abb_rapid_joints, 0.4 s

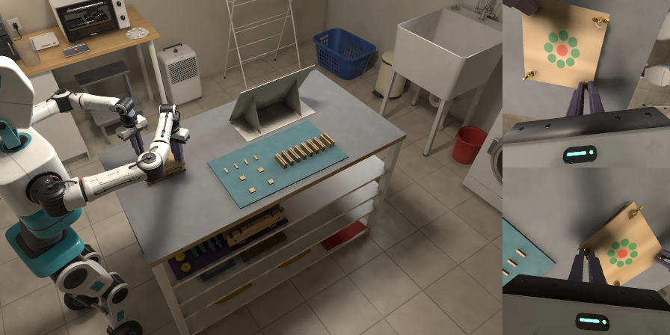R joints 86 22 -84 65 85 -92 -159, 577 -149 939, 0 0 -100, -37 93 0, 11. L joints 82 13 -82 81 -99 95 159, 490 23 938, 0 0 -100, -100 -3 0, 11. Torso joints 386. Base. Camera -93 -1251 2132, 50 49 -72, 67 -74 -4
T_ROB_R: MoveAbsJ [85.6,21.8,-84.5,64.9,84.7,-92.0,-158.7], vmax, fine, tool0;
T_ROB_R: g_MoveTo 11.3;
T_ROB_L: MoveAbsJ [82.3,12.8,-81.9,80.7,-98.7,95.0,158.9], vmax, fine, tool0;
T_ROB_L: g_MoveTo 11.3;
Set_torso [386.4];
Set_base [0.0,0.0,0.0];

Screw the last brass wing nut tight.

T_ROB_R: MoveAbsJ [85.0,21.9,-83.5,65.0,84.1,-92.2,-105.8], vmax, fine, tool0;
T_ROB_R: g_MoveTo 0.4;
T_ROB_L: MoveAbsJ [83.7,13.1,-83.9,80.7,-97.0,93.4,106.5], vmax, fine, tool0;
T_ROB_L: g_MoveTo 0.0;
Set_base [0.0,-0.1,0.0];
